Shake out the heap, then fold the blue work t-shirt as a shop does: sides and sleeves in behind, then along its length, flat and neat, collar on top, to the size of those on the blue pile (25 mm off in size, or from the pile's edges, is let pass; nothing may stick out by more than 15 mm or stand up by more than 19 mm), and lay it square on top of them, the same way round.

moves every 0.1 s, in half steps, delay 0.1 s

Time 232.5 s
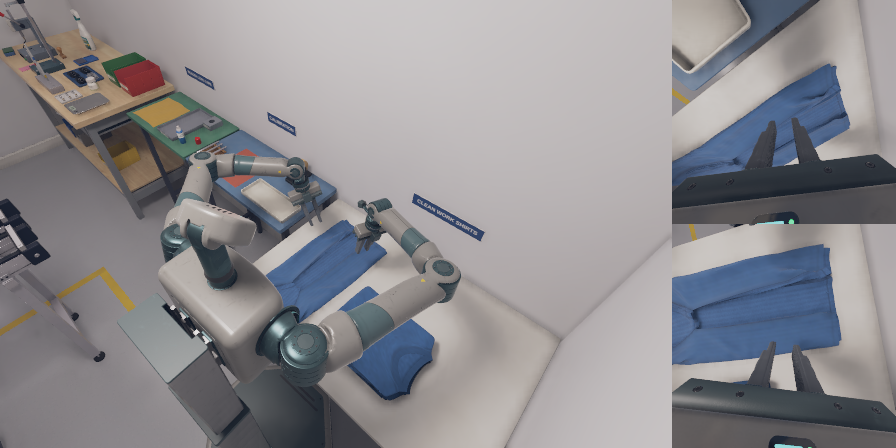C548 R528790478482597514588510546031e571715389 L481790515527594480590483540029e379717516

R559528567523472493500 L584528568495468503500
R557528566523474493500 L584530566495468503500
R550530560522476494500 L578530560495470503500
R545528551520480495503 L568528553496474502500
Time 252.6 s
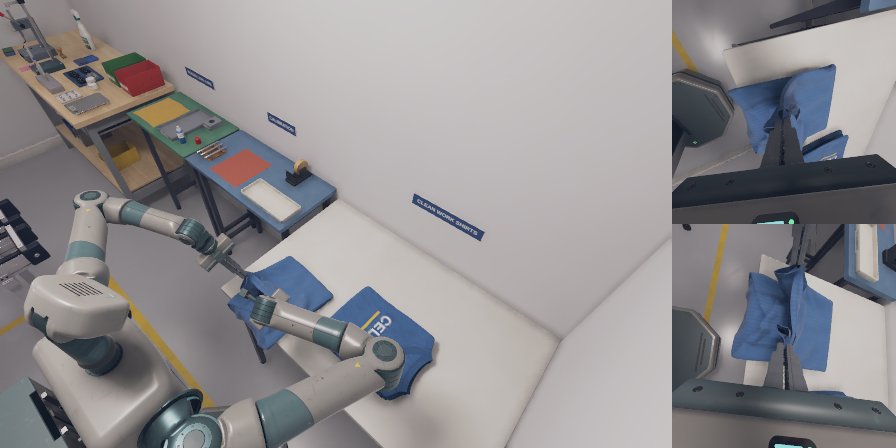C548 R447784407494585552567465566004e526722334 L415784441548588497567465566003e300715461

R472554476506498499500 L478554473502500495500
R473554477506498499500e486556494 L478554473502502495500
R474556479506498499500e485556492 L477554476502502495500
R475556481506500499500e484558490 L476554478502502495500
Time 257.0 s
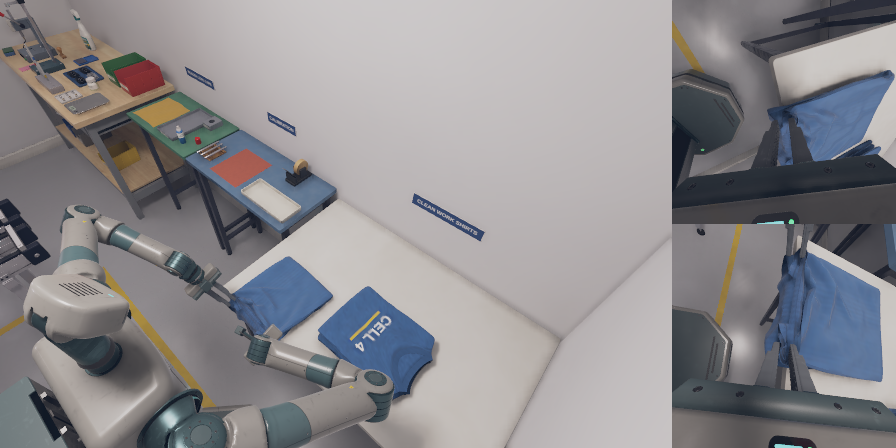C548 R437813394486585551568470567018e522747324 L399813431550586495567465566018e289723454

R507444488490500507500e520442510 L482442504491500509500
R513438491489502505500 L487438511491500509500
R517438494489502505500 L495440513491500509500
R519442497489500505500 L500442513491502509500
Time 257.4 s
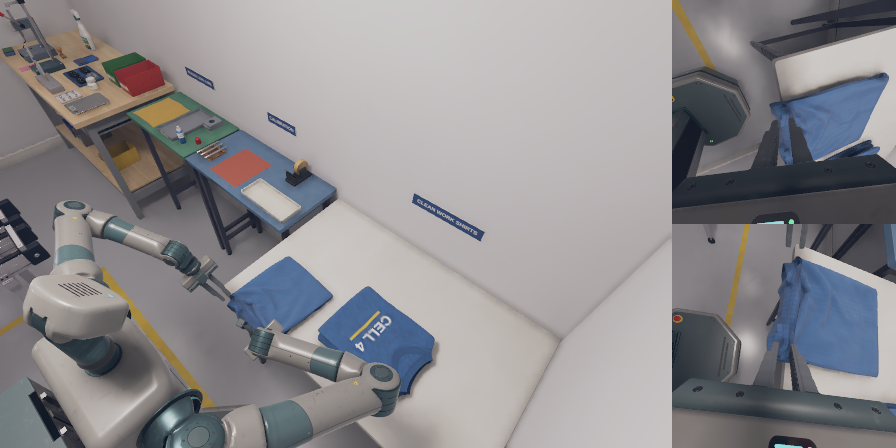C548 R438803392483587546569477568021e526739325 L396803433546588491568472568018e286718453

R521448503487500506500 L505448515490500512500
R524454508487500509500 L513452518488500512500e530478521
R528458515487500509500 L521458521487500515500e543484528
R534460524485500510500 L528460524486500516500
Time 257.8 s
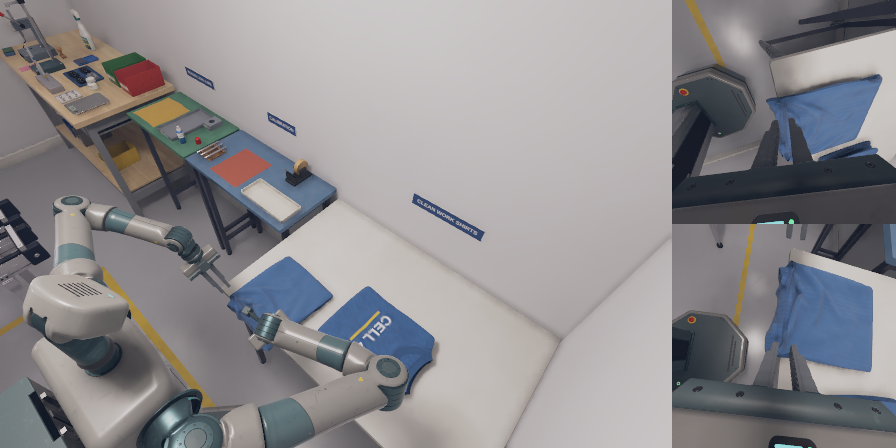C548 R442795393480590539570485570021e529728326 L397795436540590485570481569018e287714454

R536462533485500510500 L535462530484500517500
R539464539485502510500e509444505 L541466533486500516500
R535472536488502508500e504456507 L541472529486500513500
R531478532490500507500 L536478523489500510500
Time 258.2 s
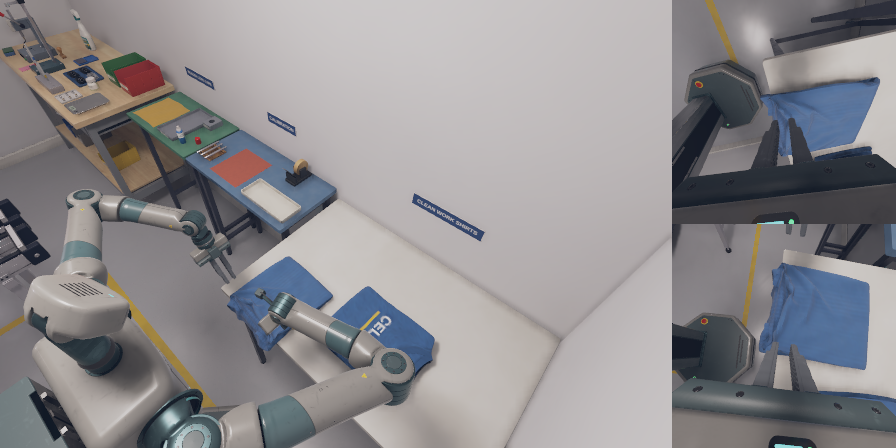C548 R448789399475592531571496570021e531718326 L403789442531592476571494570018e297712460

R520488519 L523486515494500505500
R509492509 L512492505
hold
hold
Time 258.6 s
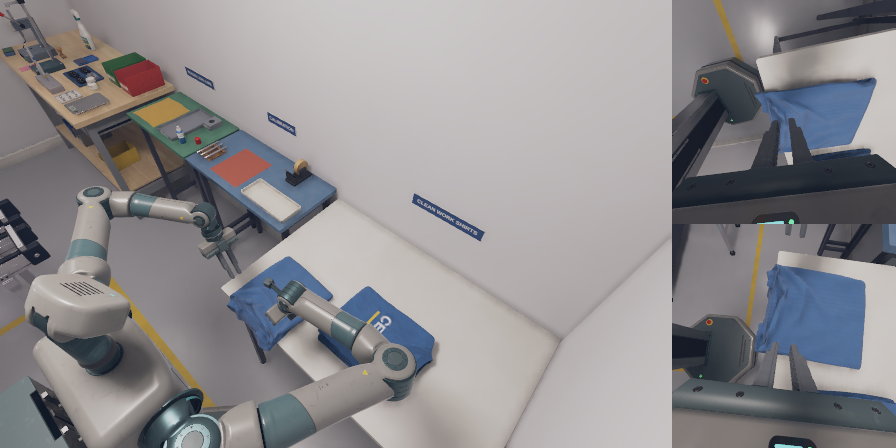C548 R451787403473592528571500570021e531714326 L407787444528592472571500570018e304712463

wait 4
L501500497
hold
hold
hold
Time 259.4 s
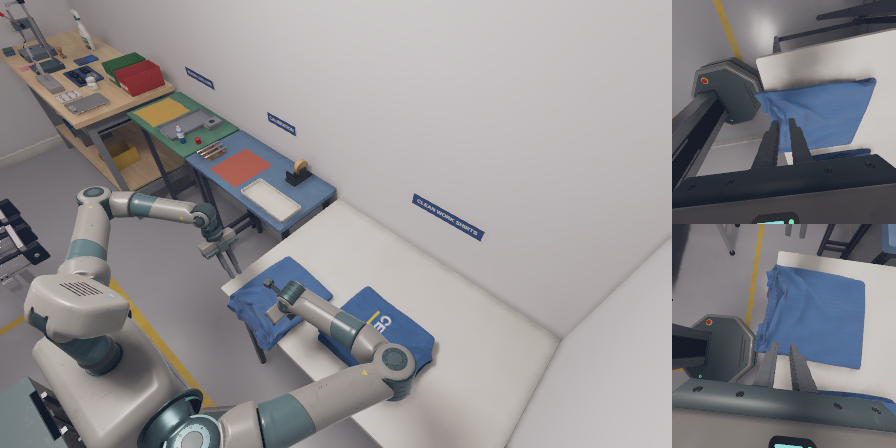C548 R451787403473592528571500570021e531714326 L407787444528592472571500570018e304712463

R496516506 L513514491
R494536516 L526532485
R491556522 L539550479
R490564525 L541560480
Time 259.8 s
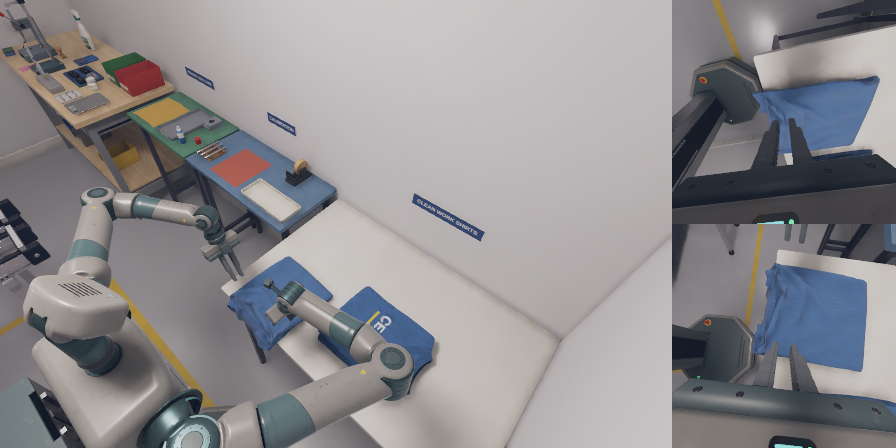C548 R451791404473592528571500570021e531716328 L409790443528592472571500570018e306713464

R491568522 L539566479
R491570518e482544518 L532570480
R490572512e481544516 L524574481
R490572507 L519574484
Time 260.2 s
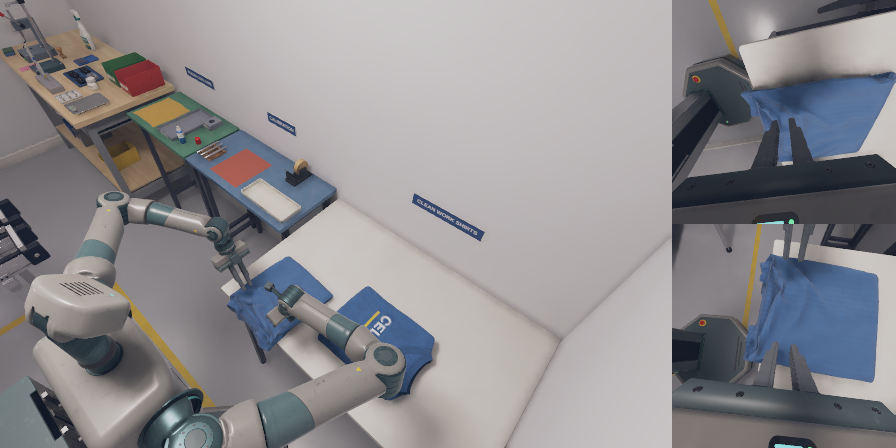C548 R449803409473592528571500570021e527724331 L416802440528592472571500570018e314719465

R494568505 L512570488
R496560502 L506562490
R496540497 L500542491
R496518495 L494520487
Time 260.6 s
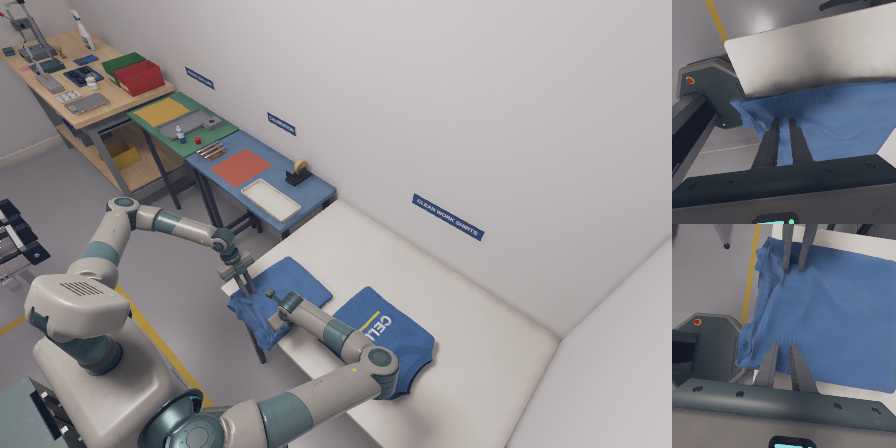C548 R448814410473592528571500570021e525732332 L418814438528592472571500570018e318726465

R494504492500500500497 L491504487e503498501
R494500492500500500508 L488498484
R493500490 L488498486
R496498491 L488498486
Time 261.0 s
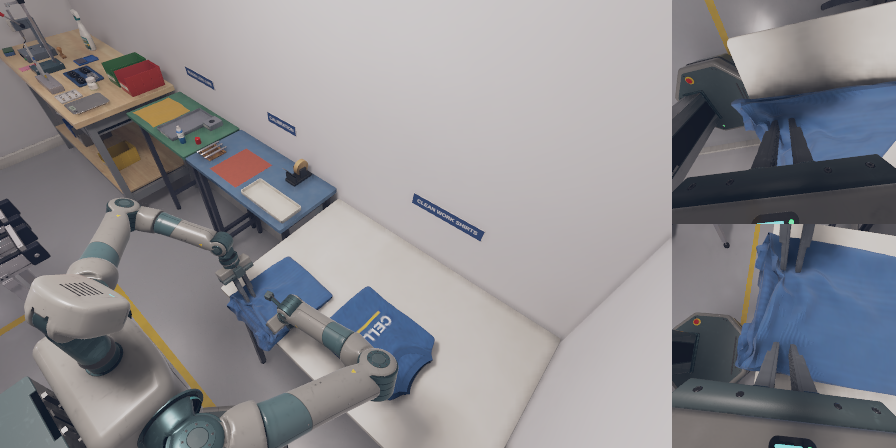C548 R447816409473592528571500570019e524734332 L416816437528592473571499570018e318727465

R496498491 L488498486
R496498491 L489498487
L493498490
hold
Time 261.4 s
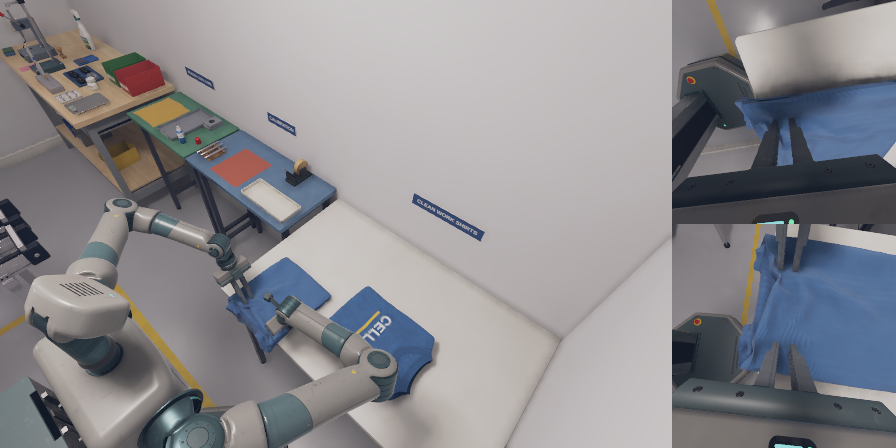C548 R446816408473592528571500570019e524734332 L415816435528592473571499570018e316726465

hold
hold
R499498498
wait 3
R500482496 L499478498
R504464494 L496460500
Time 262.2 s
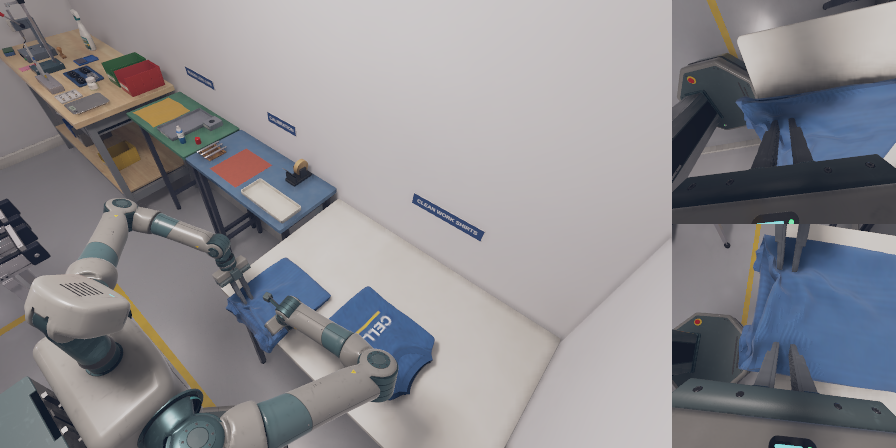C548 R446816408473592528571500570019e524734332 L414816434528592472571500570018e316727464

R505446493e513462498 L495444503500502500500
R509440491504498498504e515458495 L491442504503504496506
R509448487510492493500 L489448505505512488500
R510460484516486488505 L485458505508520480504
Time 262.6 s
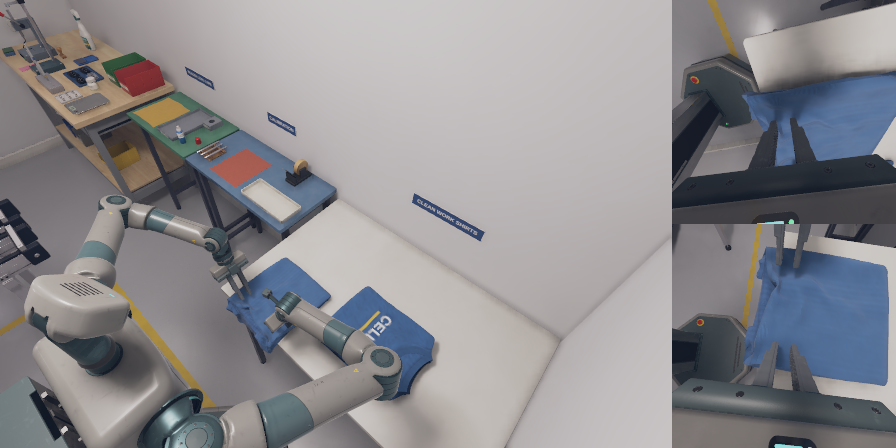C548 R447807407473592529571499571023e526729331 L413807435529592473572498569024e313723465

R508468480521482483500 L479466503510526475500
R508472476524480481503 L477472502511528472504
R506476471524480481500 L474476502512528470500
R507480468524480481504 L471478501512528470504
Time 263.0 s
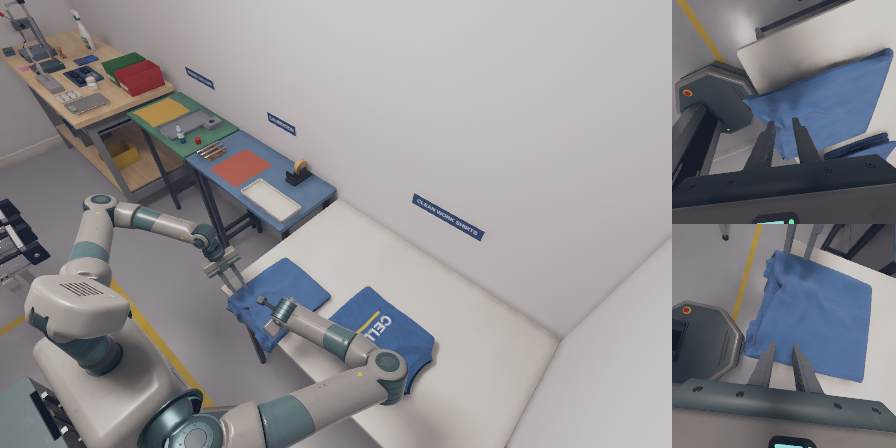C548 R449802404478590538562483577030e529726328 L410802436538589473580483557031e304720462

R503482465524478481500 L470482499512528470500
R500484464525478479503e511504468 L470484497510528471503
R499486465525478479500 L470486499511528472500
R497488466526478481504 L470488499513528471505
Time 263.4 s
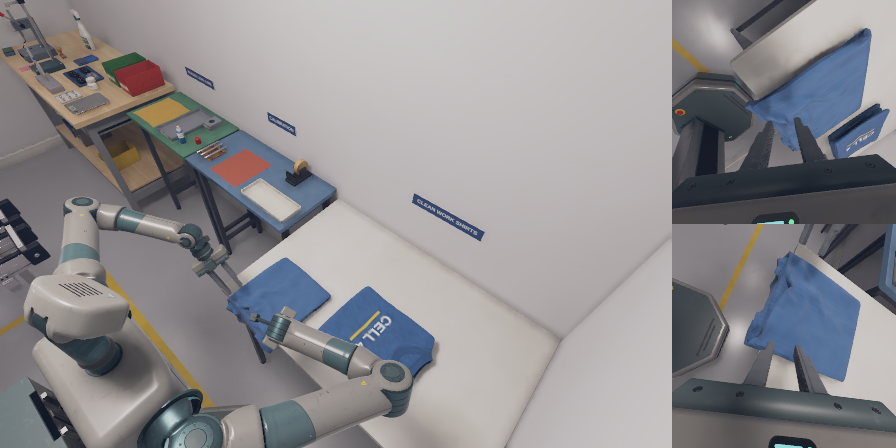C548 R449799398483586548549465580037e531727322 L405799436549583472584465542038e292717457

R498492468524480481500 L470492499512528470500
R498494470524480481504 L470496499512528470504
R498496472524480481500 L471498501510528471500
R494496474524478481505 L472500502511528472505
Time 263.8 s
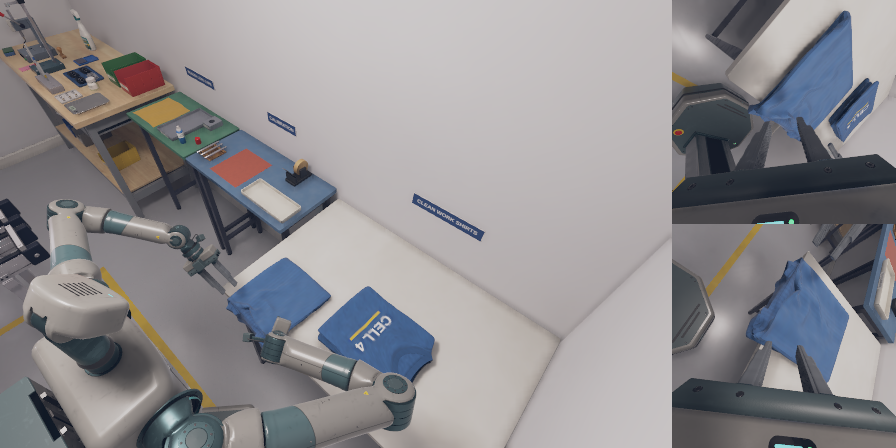C548 R449798393486580559534448578045e532730315 L399798437558575469582448525047e283715451

R494498478521482483500e496556446 L477500502510524475500
R496500482518486487500e485586427 L479502503510518480500
R495500485515488490500e469616406 L482502500507516483500
R497502486513490491504e454630393 L485502501506514486505
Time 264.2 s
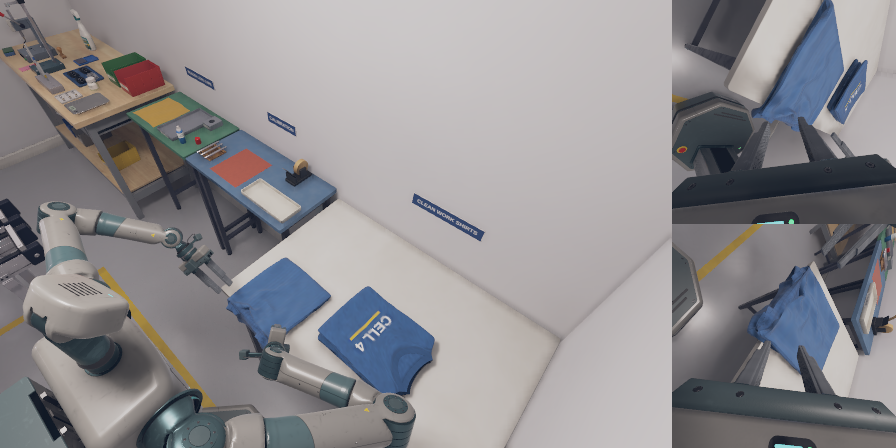C548 R448798390486573567520436574050e532739307 L395798437564569465576436511052e278714448

R497504486513490491500e438636388 L484504499506514486500
R500506487513490489500e424634386 L485504501506514486500
R500506487514490488500e415622390 L485506501506514486500
R502506486514490488505e410608397 L485504501506514486505
